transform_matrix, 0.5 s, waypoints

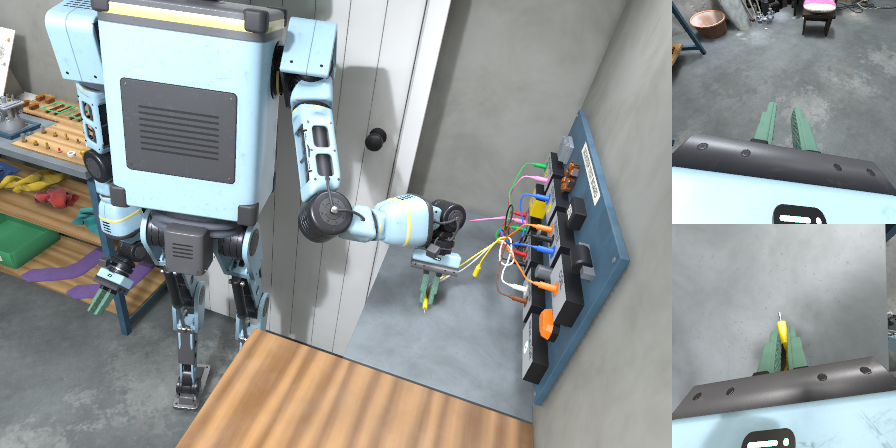R -194 -599 818, -43 5 -90, 11 99 0, 10. L -120 326 504, -80 26 -55, 42 89 -20, 22. Base. Camera -1047 -377 1598, 82 2 -58, 10 -99 11
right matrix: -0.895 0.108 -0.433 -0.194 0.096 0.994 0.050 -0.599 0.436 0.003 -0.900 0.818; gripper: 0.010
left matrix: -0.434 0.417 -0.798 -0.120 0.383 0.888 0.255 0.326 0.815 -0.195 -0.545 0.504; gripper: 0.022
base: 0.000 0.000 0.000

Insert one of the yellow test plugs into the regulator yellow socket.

right matrix: -0.829 -0.386 -0.404 -0.159 -0.347 0.922 -0.171 -0.617 0.439 -0.001 -0.899 0.940; gripper: 0.000
